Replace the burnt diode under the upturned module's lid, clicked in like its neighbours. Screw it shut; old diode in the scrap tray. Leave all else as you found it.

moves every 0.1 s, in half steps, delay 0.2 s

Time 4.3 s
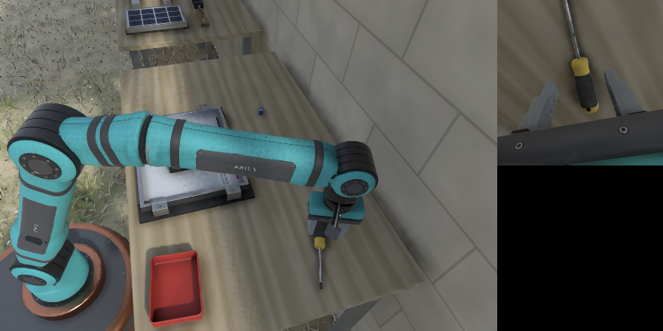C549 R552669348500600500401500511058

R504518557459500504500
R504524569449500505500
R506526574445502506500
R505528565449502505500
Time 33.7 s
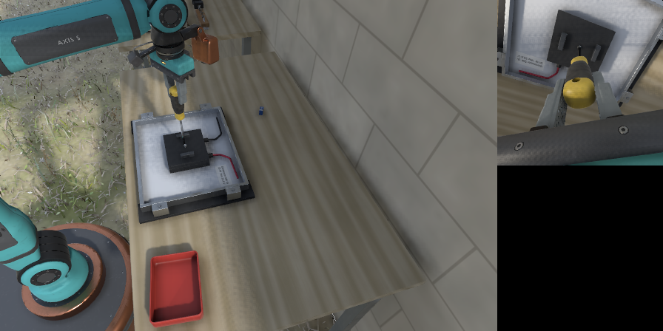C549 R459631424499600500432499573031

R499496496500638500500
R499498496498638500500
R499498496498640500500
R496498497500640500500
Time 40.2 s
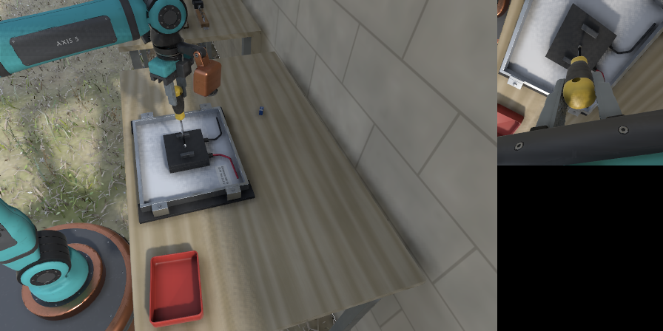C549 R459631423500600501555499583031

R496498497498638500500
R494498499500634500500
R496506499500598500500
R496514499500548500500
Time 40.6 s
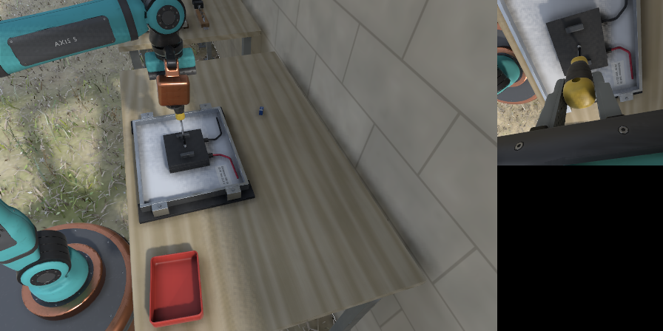C549 R459631423501600500597499526031

R498514500500478500500
R500508500500420500500
R500504500500382502500
R502504500500366502500
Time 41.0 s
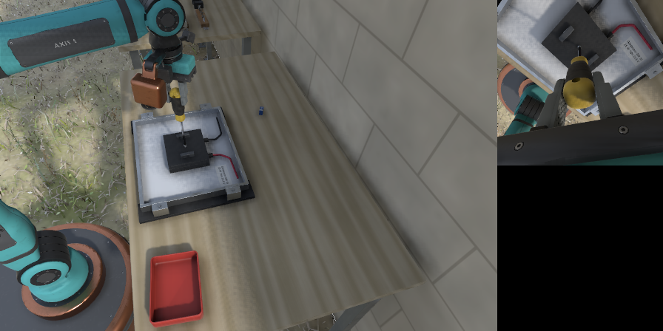C549 R458632423501600500597499476031

R500504500500360502500
R500504500502360500500
R498506500500360500500
R498506502500360502500
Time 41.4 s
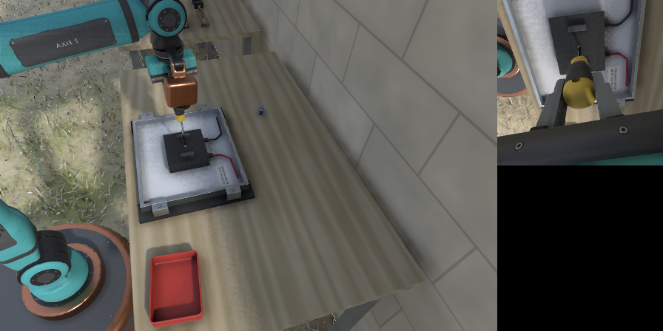C549 R459632423500600500587500548031

R498506502500358502500
R498506502500358502500
R498506502500358502500
R496506501500358502500
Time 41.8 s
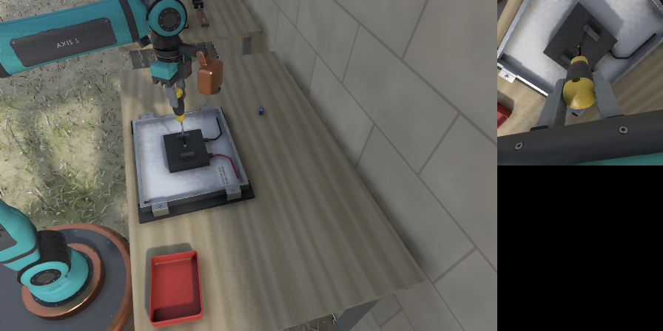C549 R459632423500600500525500597031

R496506501500358502500
R496506501500360502500
R496506499500360502500
R496506499500360502500
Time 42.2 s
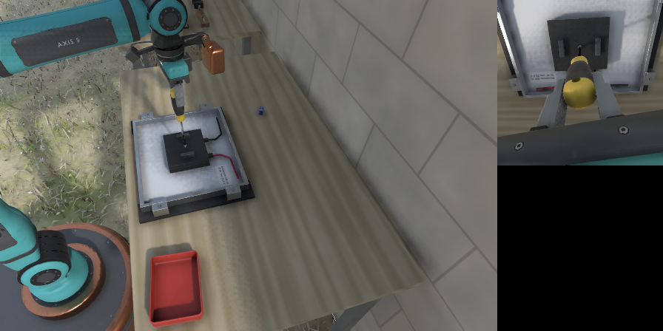C549 R459632424500600500446500584031

R496506499500358502500
R496506499500358502500
R496506497500358502500
R496506497500360502500
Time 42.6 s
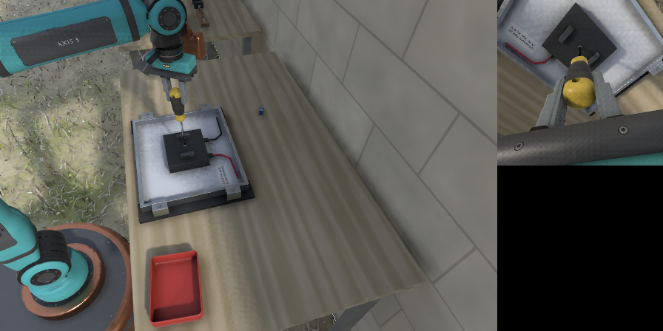C549 R459632424500600500402500519031

R497506495500360502500
R497506495500360500500
R497506495500362500500
R496506497498394500500
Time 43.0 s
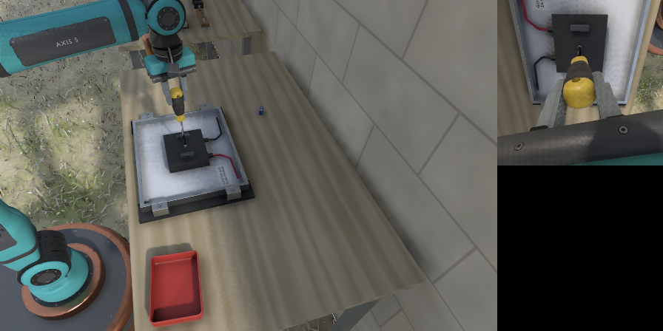C549 R458632424500600500419500441031

hold
hold
hold
hold
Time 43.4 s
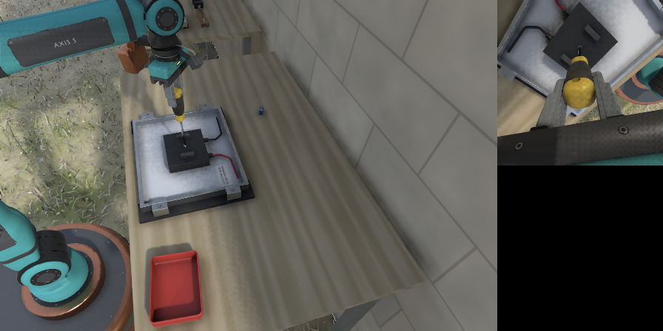C549 R458632424501600500470500405031

R500506498500498500500
hold
hold
R498496498
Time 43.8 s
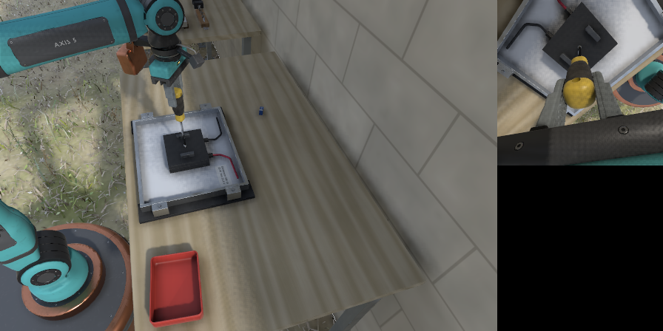C549 R458632424501600500472500404031

R498486498
R503468492498500500500
R512454484498506500500
R540460461494518501500
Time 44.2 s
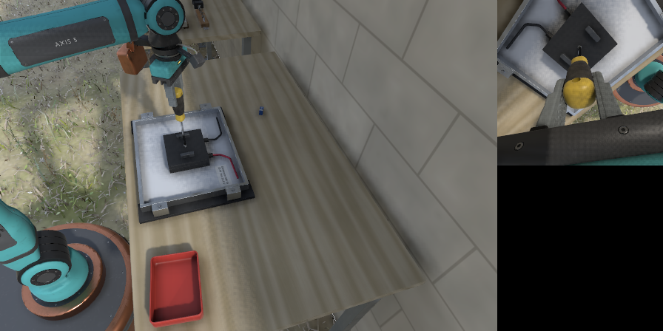C549 R458631424501600499472500404031

R568474437490530501500
R595492413484540500500
R612504397482548497500
R621510388478552497500
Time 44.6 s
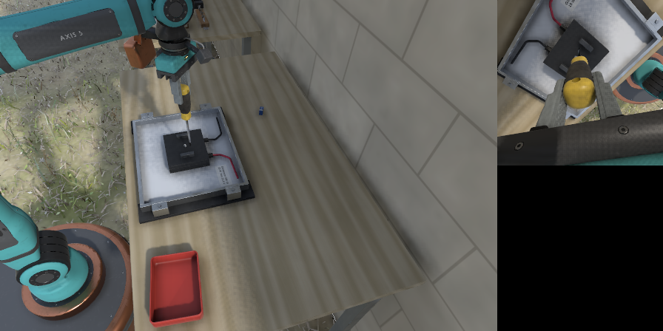C549 R466626417500600496462496408031

R626512385479554495500
R626510385479552493500
R626506385477552491500
R626500385477552489500
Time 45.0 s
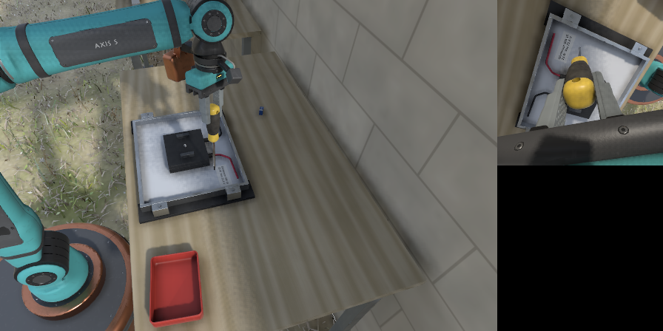C549 R486627399498599485436487424031

R626498385477552489500
R626498385478552487500
R626504385478552487500
R623516386476552484500
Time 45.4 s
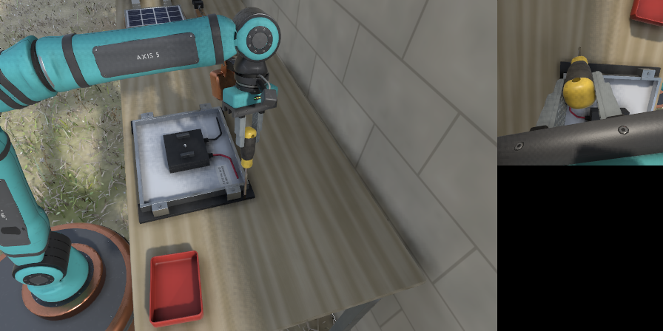C549 R505628382497597475418483445031

R621530390476550482500
R618542392475550480500
R616552395477548479500
R609562400477546479500
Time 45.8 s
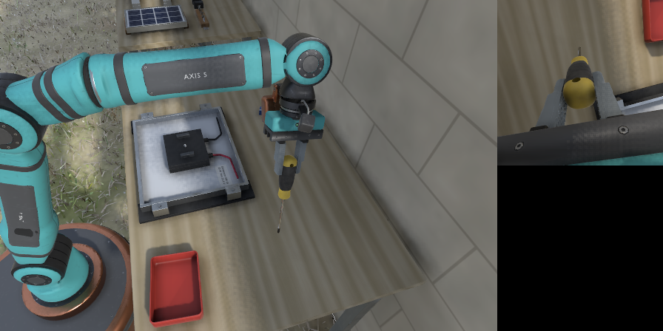C549 R529632360495593463403486478031

R597568413478540481500
R572576446484528486500
R547580482489518490500
R525582526495508493500
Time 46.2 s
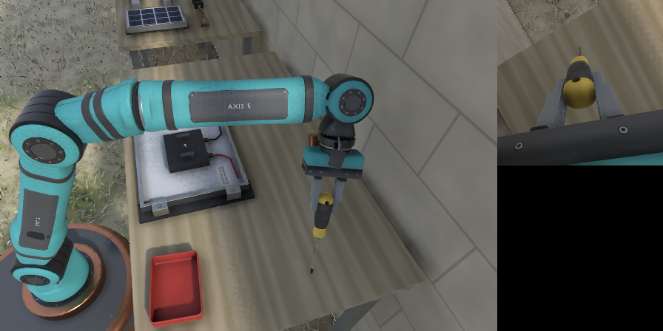C549 R545641346494589454400495503031

R514582557
R510584572
R508592574
R505596565
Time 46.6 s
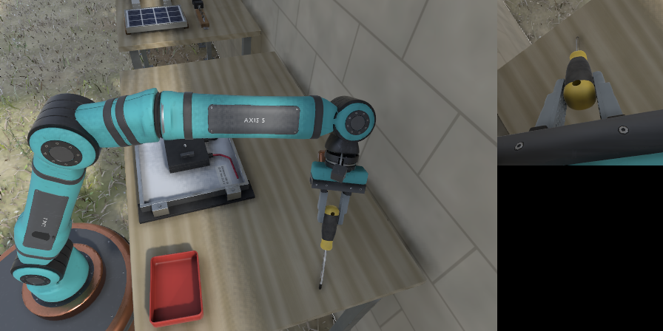C549 R552656348494586449401500511032

R502598557
R502594543
R500586530
R499564520
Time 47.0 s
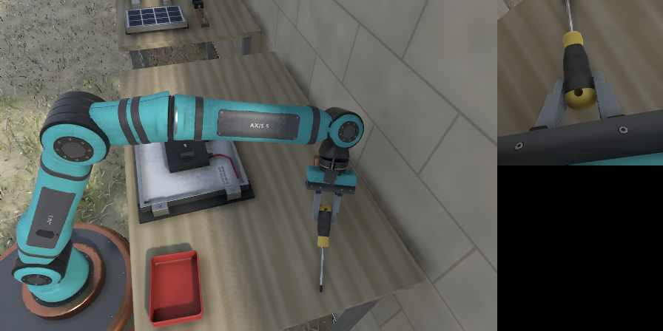C549 R554673359494586449401500511032

R498542512
R497520506
R497508504504502499524
R498502502
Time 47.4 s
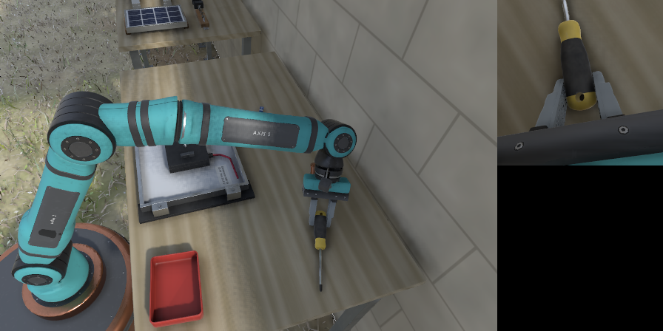C549 R554683362494586449401500511032

hold
hold
R498496500500500500500
hold
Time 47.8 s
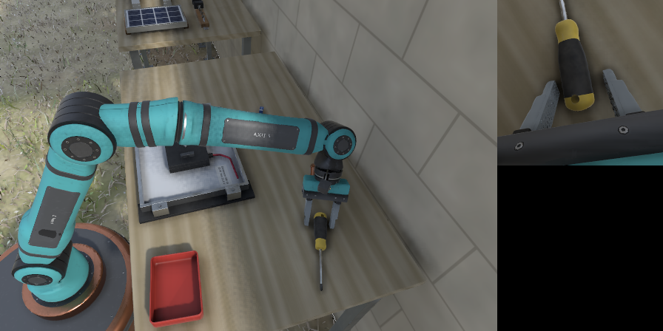C549 R554685362494587450401500512056

hold
hold
hold
R498496502
R498494502
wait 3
R496486499
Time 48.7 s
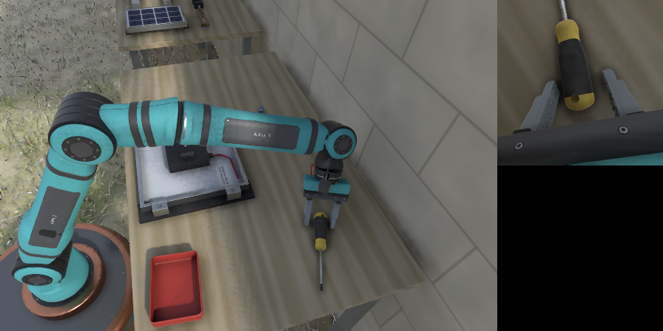C549 R554685362494587450401500512056

R496472501500502498500
R493448503501508494500
R489432508504514486500
R473430520516522476500
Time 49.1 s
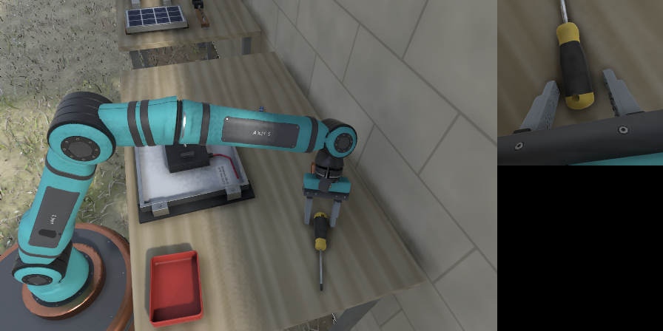C549 R554683362494587450401500512056

R452436536527526465466
R432452551540528457500
R418462563551530451500
R411468568558530450500
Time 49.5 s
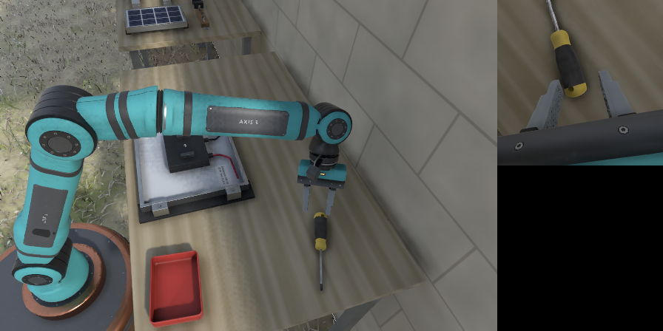C549 R549672366501591459404513525035

R409468572561530452500
R402470575559530458500
R394474578553532467500
R377480582543534480500
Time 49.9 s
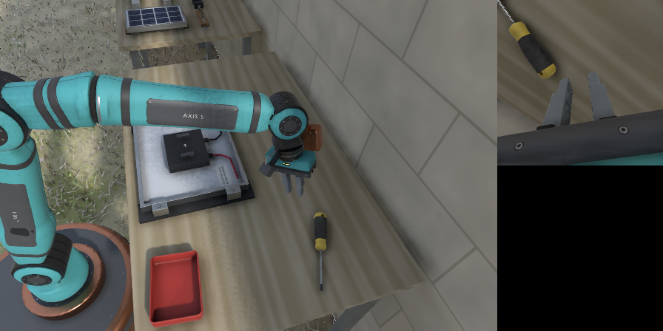C549 R535666377524596488416526548022

R365484584533534493500
R357488585526534502500
R354490586521536507500
R352492586519536509500
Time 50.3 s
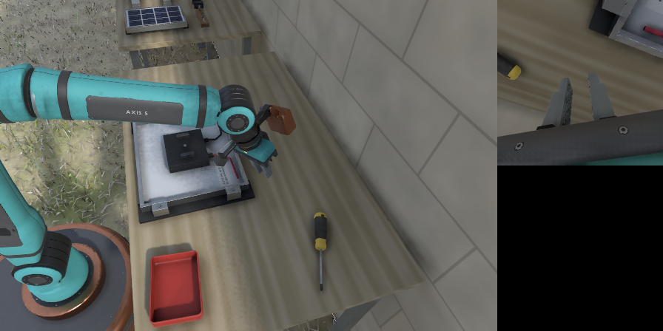C549 R518664389534594504429523567022

R350494586517536510500
R350494586515536508500
R351496584515536508500
R357498583513536506500
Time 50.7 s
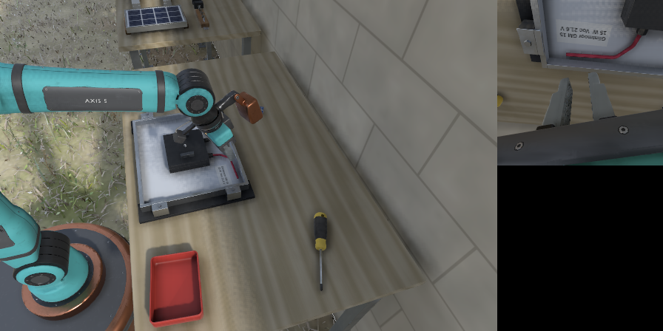C549 R493662404532594508445511582022

R364500576511534506500
R390502561507528505500
R421500543505520505500
R456500526
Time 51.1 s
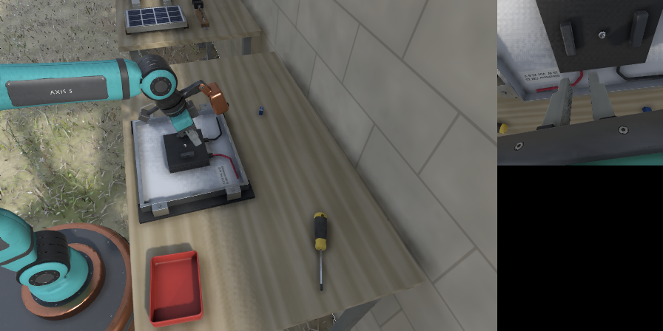C549 R469662418531595509463503593022

hold
hold
hold
hold
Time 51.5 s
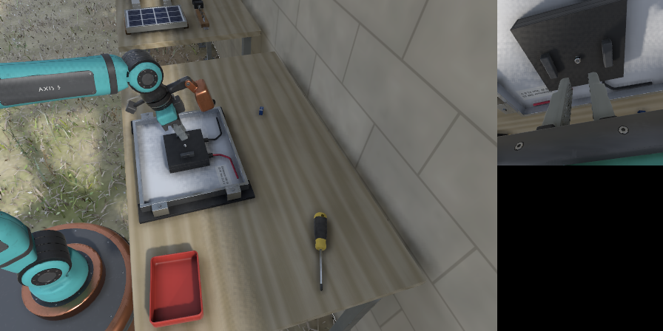C549 R459663424530595508472500596022

hold
hold
R498498498
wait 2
R500506498502500498500
R502514500503500496500
R504528501503500492500
R506540501501500490500
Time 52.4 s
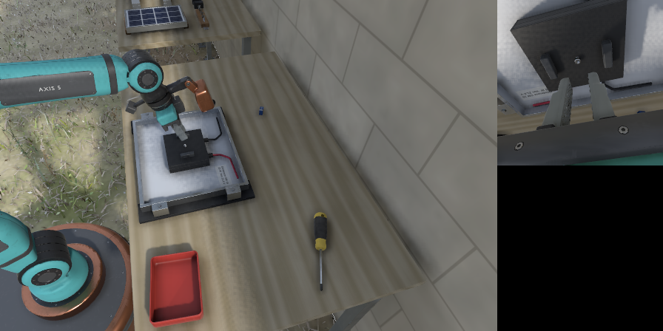C549 R459663424529595509471500596022

R506544501501500490500
R504542501503500492500
R502530500
R500518498
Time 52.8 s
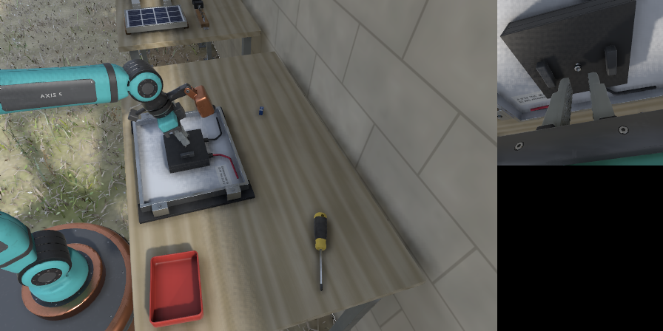C549 R460668424533594510471500596022

hold
hold
hold
R498498500500500500497
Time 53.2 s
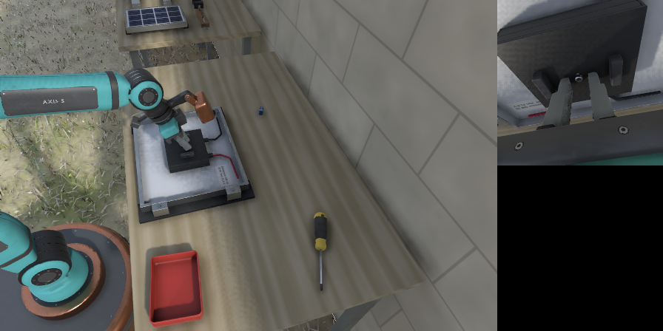C549 R460673424536593511471500596022

hold
R498498500500500500497
hold
R498498500500500500497
